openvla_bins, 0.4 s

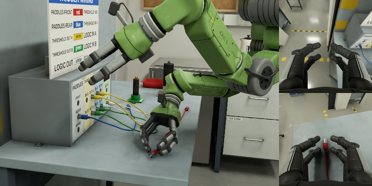R 44 158 1027, -34 77 -54, -91 -13 40, 26, tips 18 -21 146, 18 21 147, -18 21 146, -18 -21 146. L -103 -48 765, -79 54 31, 21 -23 95, 26, tips 18 21 147, 18 -21 147, -18 -21 147, -18 21 147. Base. Camera 1300, 3 -97 -23

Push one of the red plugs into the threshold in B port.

128 128 128 128 128 128 31 128 132 128 128 124 128 128 125 128 128 131 128 128 128 128 128 128 128 51 128 128 128 128 128 128 128 128 128 128 128 128 128 128 128
